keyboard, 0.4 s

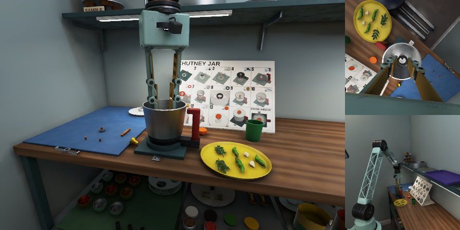R -25 131 500, 0 100 0, -96 0 -29, 39. Camera 266, 0 30 95, 100 -1 0

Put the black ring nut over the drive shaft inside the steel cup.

> d1 f35 w1 x8
